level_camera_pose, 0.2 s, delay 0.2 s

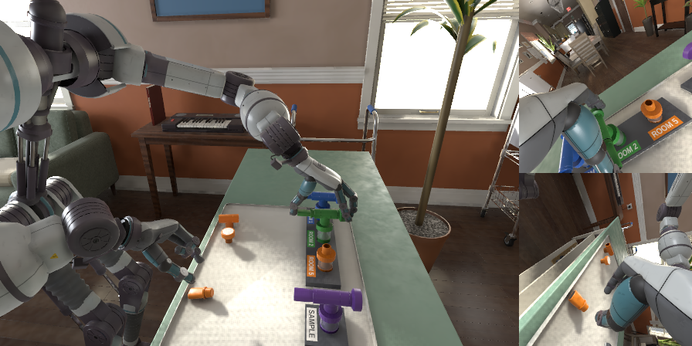R -168 493 546, 64 77 -9, 15 0 99, 25, tips 21 27 153, 22 89 155, 9 54 92. L 167 475 727, 4 100 -1, -98 5 19, 119, tips 21 25 145, 30 -126 155, 6 -132 153. Base. Camera 592, -1 43 90, 100 3 0
R458623387564577491515500599025t500500500i500500500m500500500 L542619432504600499402505519119t500500500i500500500m500500500 B500500500

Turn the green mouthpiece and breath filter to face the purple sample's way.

Rm499500500 L542619432504600499402504519111t500490504i500503501m500506502
